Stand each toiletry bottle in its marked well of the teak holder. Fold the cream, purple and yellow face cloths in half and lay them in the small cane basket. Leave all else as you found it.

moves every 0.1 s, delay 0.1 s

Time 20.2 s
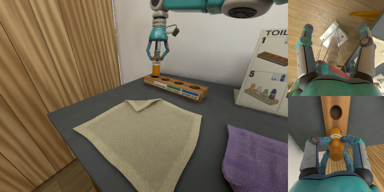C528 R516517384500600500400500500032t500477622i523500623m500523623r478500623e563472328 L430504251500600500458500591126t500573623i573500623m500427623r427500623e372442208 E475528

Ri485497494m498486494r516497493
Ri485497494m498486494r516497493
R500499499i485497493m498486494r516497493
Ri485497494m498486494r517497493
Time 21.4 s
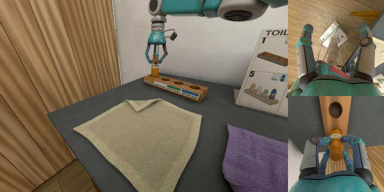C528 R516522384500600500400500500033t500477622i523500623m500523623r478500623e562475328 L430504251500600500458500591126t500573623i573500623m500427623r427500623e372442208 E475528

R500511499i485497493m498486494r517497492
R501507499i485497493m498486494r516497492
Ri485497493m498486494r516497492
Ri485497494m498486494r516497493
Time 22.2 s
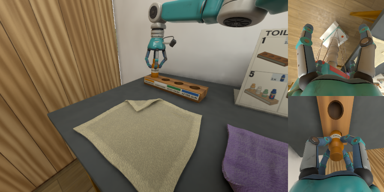C528 R516526384500600501400500499032t500477622i523500623m500523623r478500622e562477328 L430504251500600500458500591126t500573623i573500623m500427623r427500623e372442208 E475528

Rt500499500i501500500m500501500r499500500
Rt500498500i502500500m500502500r498500500
Rt500497500i503500500m500503500r497500500
Rt500496500i503500500m500504500r497500500
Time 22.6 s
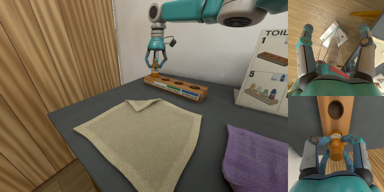C528 R516527384500600501400500500037t500475622i525500623m500525623r476500623e562478328 L430504251500600500458500591126t500573623i573500623m500427623r427500623e372442208 E475528

Ri503500500m500503500r497500500
Rt500495500i506500500m500506500r493500500
R500496499t500488500i513500500m500514500r486500500
R501493498t500489501i512500500r487500500
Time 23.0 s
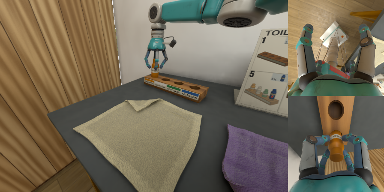C528 R516527384500600500400500500047t500470622i530500623m500530623r471500623e562477328 L430504251500600500458500591126t500573623i573500623m500427623r427500623e372442208 E475528

R502486497t500492501i509500500
R504477494t500496500r495500500
R507466490e515484502
R512464483t500499500e524484502
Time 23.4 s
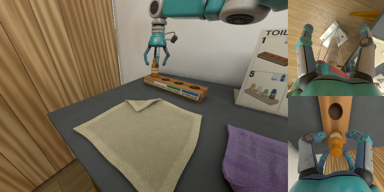C528 R516522383500600501400500500067t500460623i540500623m500541623r460500623e564475328 L430504251500600500458500591126t500573623i573500623m500427623r427500623e372442208 E475528

R519478473i501500500e539494499
R525498466
R527513464
R525521465
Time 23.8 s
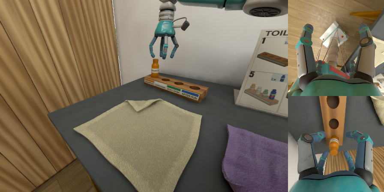C528 R526515370500600501400500500069t500459623i541500623m500541623r459500623e586474326 L430504251500600500458500591126t500573623i573500623m500427623r427500623e371442208 E475528

R523523467500501499500
R520522471
R516516478
R510510486
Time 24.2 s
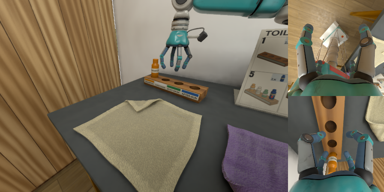C528 R534524358500600501400500501069t500459623i541500623m500541623r459500623e598478322 L430504251500600500458500591126t500573623i573500623m500427623r427500623e372442208 E475528

R505504493
hold
hold
hold
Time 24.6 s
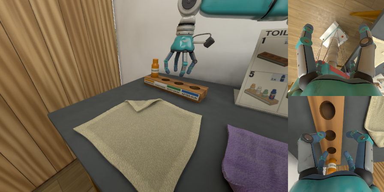C528 R537527355500600500400500501069t500459623i541500623m500541623r459500623e602479320 L430504251500600500458500591126t500573623i573500623m500427623r427500623e372442208 E475528

B495500493
B485500478
R502498497 B474501460
R503497496 L503497497 B466500450
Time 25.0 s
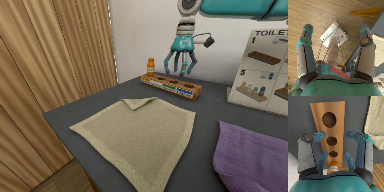C528 R537527354500600500400500501069t500459623i541500623m500541623r459500623e602479320 L430505251501600500458500591126t500573623i573500623m500427623r427500623e372442208 E475528

B464498446
B468497446
B477496452
B490495467
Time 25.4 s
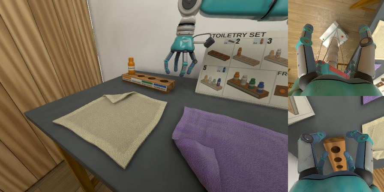C528 R537527355500600500400500501069t500459623i541500623m500541623r459500623e602479321 L430504251500600500458500591126t500573623i573500623m500427623r427500623e371442209 E475528

hold
L499500502
R498498499 L499499498
hold
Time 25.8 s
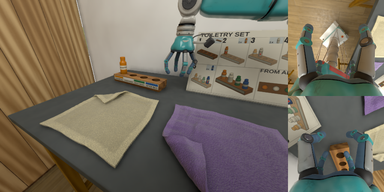C528 R537527354500600500400500501069t500459623i541500623m500541623r459500623e602479320 L430504251500600500458500591126t500573623i573500623m500427623r427500623e372442208 E475528

hold
hold
hold
hold
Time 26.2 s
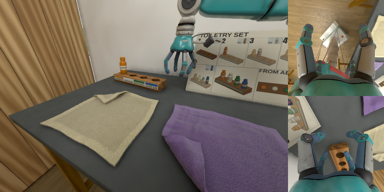C528 R537527355500600500400500501069t500459623i541500623m500541623r459500623e602479320 L430504251500600500458500591126t500573623i573500623m500427623r427500623e372442208 E475528

hold
R509496493 B500500500
R520493486
R533490479
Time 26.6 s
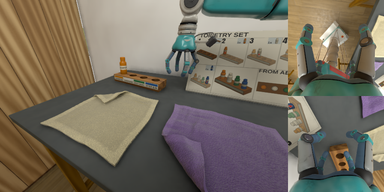C528 R541526352500600500400500501069t500459623i541500623m500541623r459500623e606478318 L430504251500600500458500591126t500573623i573500623m500427623r427500623e372442208 E475528

R540488475
R544487474
R546487474
R547487475501500499500
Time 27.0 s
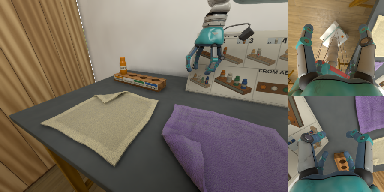C528 R560521341499600500400499501069t500459623i541500623m500541623r459500623e624468305 L430504251500600500458500591126t500573623i573500623m500427623r427500623e372442208 E475528

R548486476
R548486478
R548486479
R549486480
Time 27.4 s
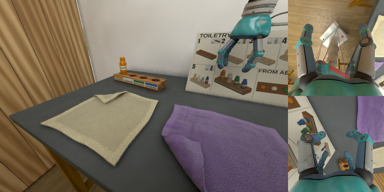C528 R581516331500600500400500501069t500459623i541500623m500541623r459500623e634448284 L430504251500600500458500591126t500573623i573500623m500427623r427500623e371442208 E475528

R550487481e499451448
R551487483
R551486484501500500500
R551486484
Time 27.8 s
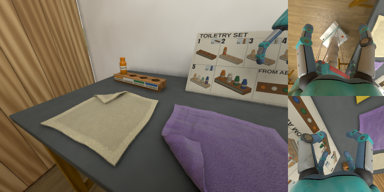C528 R603511324499600500400499502069t500459623i541500623m500541623r459500623e632430263 L430504251500600500458500591126t500573623i573500623m500427623r427500623e371442208 E475528

R551486484500500499500
R552487485
R553487486
R552487487
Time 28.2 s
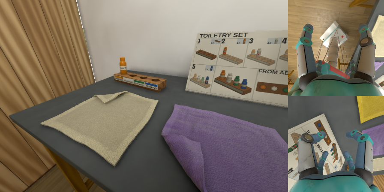C528 R625506317500600500400500502069t500459623i541500623m500541623r459500623e631425250 L430504251500600500458500591126t500573623i573500623m500427623r427500623e372442208 E475528

R551487488
R552487489
R553488490
R553494491501500499500
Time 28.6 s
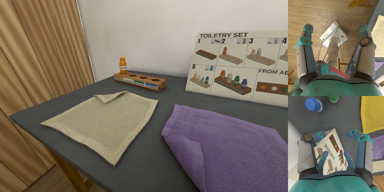C528 R648501313499600500400499502069t500459623i541500623m500541623r459500623e631426245 L430504251500600500458500591126t500573623i573500623m500427623r427500623e372442208 E475528

R552501492
R552508493
R552513494
R552516496
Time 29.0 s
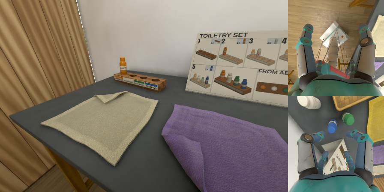C528 R671504310500600500400500502069t500459623i541500623m500541623r459500623e635432248 L430504251500600500458500591126t500573623i573500623m500427623r427500623e371442208 E475528

R552516497
R550516499
R547515500500501500500
R537511501
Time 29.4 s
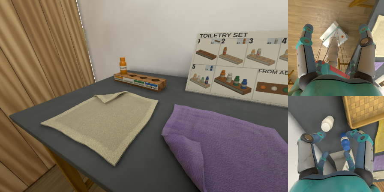C528 R692512309499600500400499502069t500459623i541500623m500541623r459500623e640443261 L430504251500600500458500591126t500573623i573500623m500427623r427500623e371442208 E475528

R525506501501500499500
R513502500
hold
R502499500
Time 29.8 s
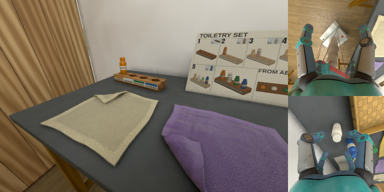C528 R699514310499600500400499502069t500459623i541500623m500541623r459500623e640447268 L430504251500600500458500591126t500573623i573500623m500427623r427500623e372442208 E475528

hold
hold
hold
R500506497t500505500i495500500m500495500r505500500
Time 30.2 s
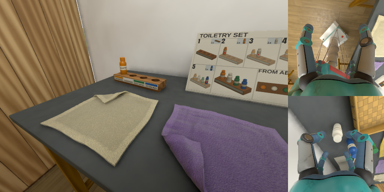C528 R699514310500600500400500502069t500459623i541500623m500541623r459500623e640448269 L430504251500600500458500591126t500573623i573500623m500427623r427500623e372442209 E475528

R500515496
R500521497t500505500i495500500m500495500r505500500
R500523498t500505500i495500500m500495500r505500500
R500524499t500505500i495500500m500495500r505500500
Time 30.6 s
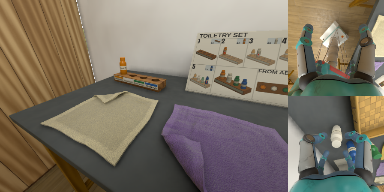C528 R699522308500600500400500502058t500464623i536500623m500536623r464500623e641449269 L430504251500600500458500591126t500573623i573500623m500427623r427500623e371442209 E475528

R500524500t500505500i495500500m500495500r505500500
R501520500t500505500i495500500m500495500r505500500
R501515500t500505500i495500500m500495500r505500500
R500507500t500505500i495500500m500495500r505500500
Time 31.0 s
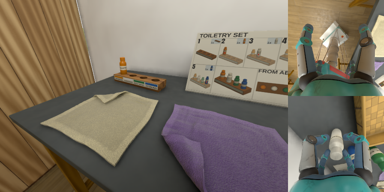C528 R699531308499600500400499502046t500471623i530500623m500530623r470500623e640452274 L430504251500600500458500591126t500573623i573500623m500427623r427500623e371442208 E475528

Rt500505500i495500500m500495500r505500500
Rt500505500i495500500m500495500r505500500
Rt500505500i495500500m500495500r505500500
Rt500505500i495500500m500501500r499500500
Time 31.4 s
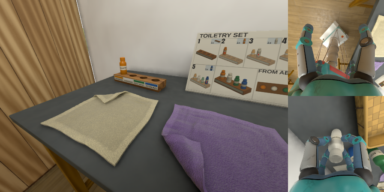C528 R699532308500600500400500502036t500477623i525500623m500526623r474500623e640452275 L430504251500600500458500591126t500573623i573500623m500427623r427500623e371442208 E475528

Rt500503500i495500500m500501500r499500500
R500500499t500500499i495500500
Rt500504498i495500498m500491497r508500498
R499500500t500508496i490500495m500485495r514500495
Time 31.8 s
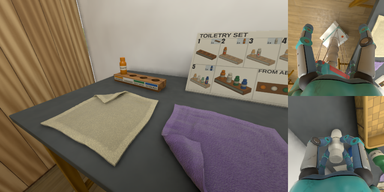C528 R699532308500600500400500502036t500478623i522500624m500527623r473500623e640452275 L430504251500600500458500591126t500573623i573500623m500427623r427500623e372442209 E475528

Rt500509497i490500495m500485495r515500495
Rr513500496
Ri490500496m500488496
R500494499i489500496m500487496
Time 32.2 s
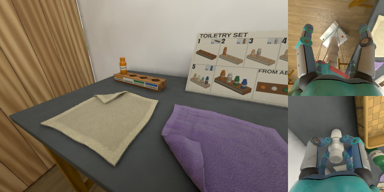C528 R699532308500600500400500502032t500479623i521500623m500525623r475500623e640452274 L430504251500600500458500591126t500573623i573500623m500427623r427500623e372442209 E475528

R499483499i489500495m500487495r513500495
R493470498
R484461498t500509496i488500495m500486495r514500494
R477456499t500511495i486500493m500484493r516500493
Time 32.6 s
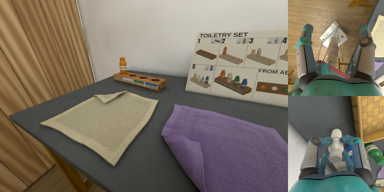C528 R695522308500600500400500502032t500479623i521500623m500525623r475500623e641447265 L430504251500600500458500591126t500573623i573500623m500427623r427500623e371442209 E475528

R472454501i485500493m500483493r518500493e496478467
R468454502r517500493e494480470
R464456502
R460463504
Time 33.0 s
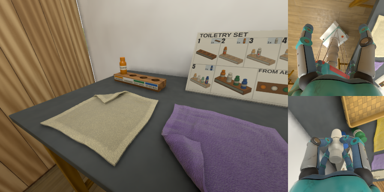C528 R682502309500600500400500502032t500480623i521500622m500525623r475500623e638437251 L430504251500600500458500591126t500573623i573500623m500427623r427500623e372442209 E475528

R454476506
R449487508499500501500
R446492509
R446494511500499501500
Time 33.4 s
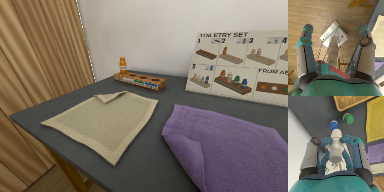C528 R660495312500600500400500503032t500480623i521500622m500525623r475500623e634431245 L430504251500600500458500591126t500573623i573500623m500427623r427500623e372442209 E475528

R447496512
R447499513500498501500
R447500514500497501500
R447501515
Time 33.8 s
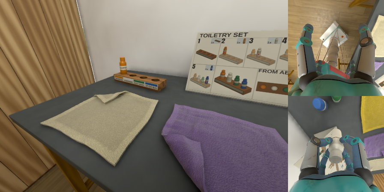C528 R637495317500600500400500499032t500480623i521500622m500525623r475500623e633429246 L430504251500600500458500591126t500573623i573500623m500427623r427500623e372442209 E475528

R448501515500498500500
R449500516500498500500
R449500517499497501500
R448500518
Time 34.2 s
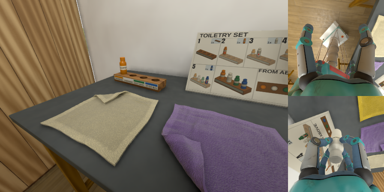C528 R617495324501600500400501497032t500480623i521500622m500525623r475500623e634429252 L430504251500600500458500591126t500573623i573500623m500427623r427500623e372442208 E475528

R449501518500498501500
R450500519500498501500
R450500520500498501500
R450501521500498501500
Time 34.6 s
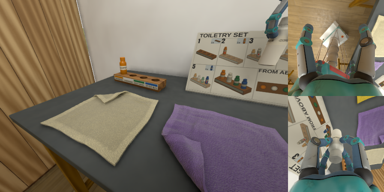C528 R592496333500600500400500493032t500480623i521500622m500525623r475500623e635439274 L430504251500600500458500591126t500573623i573500623m500427623r427500623e372442208 E475528

R451501522500498500500
R452500523500498500500e481543559
R452500524500498501500e471535555
R452501524
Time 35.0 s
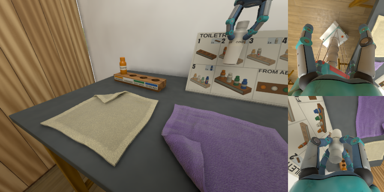C528 R571497344500600500401500490032t500480623i521500622m500525623r475500623e627457299 L430504251500600500458500591126t500573623i573500623m500427623r427500623e371442208 E475528

R452501525
R453500527499500500500e458512537
R454501528e456502531
R455500528e455496526
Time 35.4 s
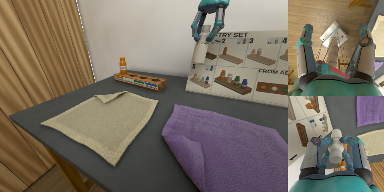C528 R550497355500600499401500489032t500480623i521500622m500525623r475500623e608463316 L430505251500600500458500591126t500573623i573500623m500427623r427500623e372442208 E475528

R458500529r518500492e455498522
R463500527501500501500
R473500520
R483499513
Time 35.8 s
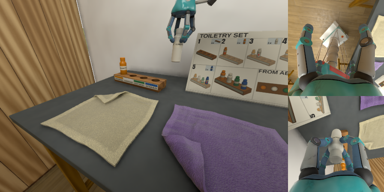C528 R534498367500600500401500489032t500480623i521500622m500525623r475500623e590463324 L430505251500600500458500591126t500573623i573500623m500427623r427500623e372442208 E475528

R493498505
hold
hold
hold
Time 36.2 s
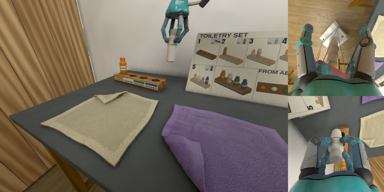C528 R532498368500600500401500489032t500480623i521500622m500525623r475500623e588463325 L430505251500600500458500591126t500573623i573500623m500427623r427500623e372442208 E475528

hold
hold
R501497499
hold
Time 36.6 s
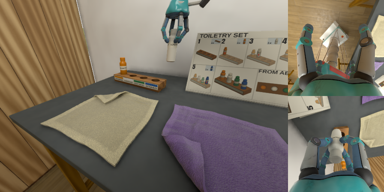C528 R532498368500600500401500489032t500480623i521500622m500525623r475500623e588463325 L430505251500600500458500591126t500573623i573500623m500427623r427500623e372442208 E475528

hold
hold
B503500502
B514500509
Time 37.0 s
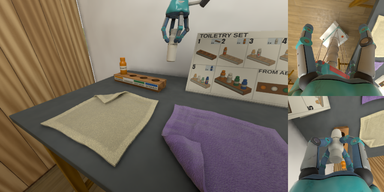C528 R532498368500600501401500489032t500480623i521500622m500525623r475500623e588463325 L430505251500600500458500591126t500573623i573500623m500427623r427500623e372442208 E475528

B527500519
B534501527
R497501503 B532501528
B520501517
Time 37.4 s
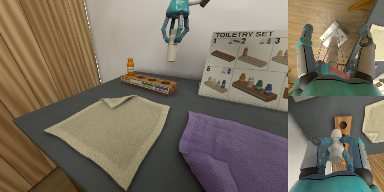C528 R532498368500600500401500489032t500480623i521500622m500525623r475500623e588463324 L430505251501600500458501591126t500573623i573500623m500427623r427500623e372442208 E475528

R503495495500500500500
hold
hold
hold
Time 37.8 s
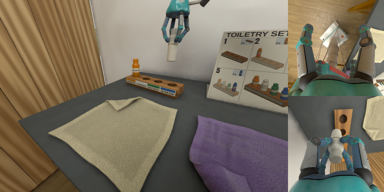C528 R532498368500600500401500489032t500480623i521500622m500525623r475500623e588463325 L430505251500600500458500591126t500573623i573500623m500427623r427500623e371442209 E475528

hold
hold
R501497498
hold
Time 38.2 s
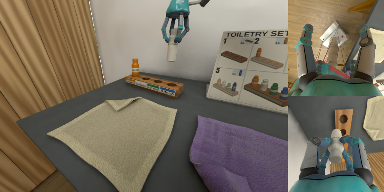C528 R532498368500600500401500489032t500480623i521500622m500525623r475500623e588463325 L430505251500600500458500591126t500573623i573500623m500427623r427500623e371442209 E475528

hold
R499499500 B500500500
R493502501
R485507504
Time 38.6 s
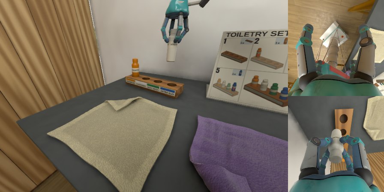C528 R531499369500600500401500489032t500480623i521500622m500525623r475500623e586464326 L430505251500600500458500591126t500573623i573500623m500427623r427500623e371442209 E475528

R475514507500499500500
R467518509
R463521510
R463521511500499500500
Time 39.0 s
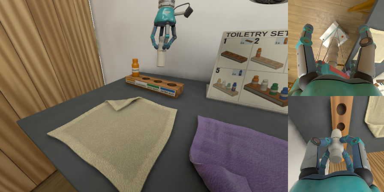C528 R517506373500600500401500488032t500480623i521500622m500525623r475500623e573467328 L430505251500600500458500591126t500573623i573500623m500427623r427500623e372442208 E475528

R465521511
R468519509
R478516506
R488511503
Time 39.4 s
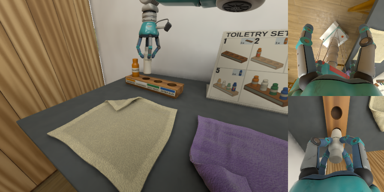C528 R504515377501600500401501487032t500480623i521500622m500525623r475500623e557470327 L430505251500600500458500591126t500573623i573500623m500427623r427500623e372442208 E475528

R495505501
hold
R500499499
Ri486501494m501483493r518501492
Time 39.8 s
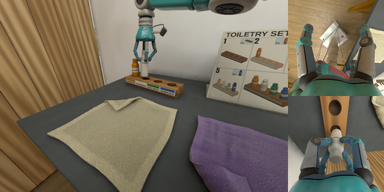C528 R503517377500600500401500487032t500480623i521500622m500525623r475500623e555471327 L430505251500600500458500591126t500573623i573500623m500427623r427500623e372442208 E475528

hold
hold
R505502498
R508506498
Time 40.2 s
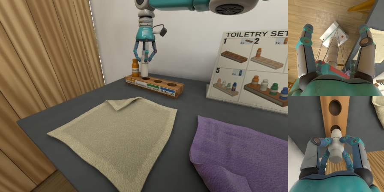C528 R503517377500600500401500487032t500480623i521500623m500525623r475500623e555471327 L430505251500600500458500591126t500573623i573500623m500427623r427500623e372442208 E475528

R507509499
R502509499
R500512499
R500515499
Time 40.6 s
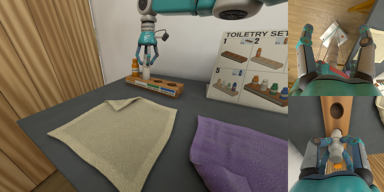C528 R505523377500600500401500487032t500480623i521500623m500525623r475500623e558475327 L430505251500600500458500591126t500573623i573500623m500427623r427500623e372442208 E475528

R501514499
R501511499
R500505499
hold
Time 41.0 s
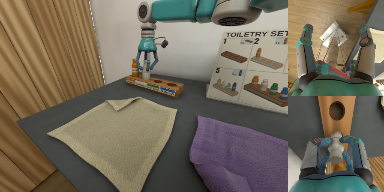C528 R505528377500600500401500487032t500480623i521500623m500525623r476500623e558477327 L430505251500600500458500591126t500573623i573500623m500427623r427500623e372442209 E475528

hold
R501502500t500508497i489501496m501487496r514501495
Rt500503499i496500499m500496499r505500499
Rt500499500i501500500m500501500r499500500
